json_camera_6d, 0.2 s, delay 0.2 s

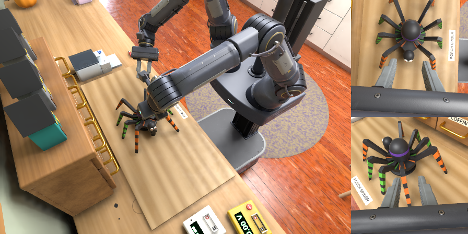R -141 -178 957, -10 99 0, -99 -10 6, 30. L -80 -18 771, -23 19 95, 86 -41 29, 44. Base. Camera 821, 0 -58 -82
{"right": {"position": [-0.141, -0.178, 0.957], "rotation": [-0.064, -0.006, -0.998, -0.993, -0.102, 0.065], "gripper": 0.030}, "left": {"position": [-0.080, -0.018, 0.771], "rotation": [-0.446, -0.892, 0.071, 0.864, -0.409, 0.292], "gripper": 0.044}, "base": [0.000, 0.000, 0.000]}

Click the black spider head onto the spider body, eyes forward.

{"right": {"position": [-0.129, -0.145, 0.944], "rotation": [-0.012, -0.002, -1.000, -1.000, -0.019, 0.012], "gripper": 0.030}, "left": {"position": [-0.080, -0.018, 0.771], "rotation": [-0.446, -0.892, 0.071, 0.865, -0.409, 0.292], "gripper": 0.044}, "base": [0.000, 0.000, 0.000]}
